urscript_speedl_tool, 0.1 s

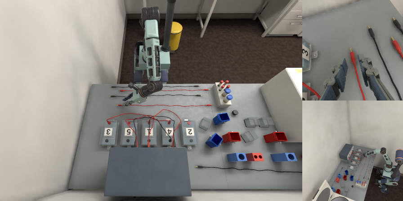R -179 827 393, -70 71 1, 2 0 100, 27. Base. Camera 889, 0 90 44, 100 0 0

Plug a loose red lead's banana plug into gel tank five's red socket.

speedl(in_tool([-0.009, 0.000, 0.010, 0.03, 0.01, -0.03]), a=5)
rq_move(205)
set_base([0.000, 0.000, 0.00])
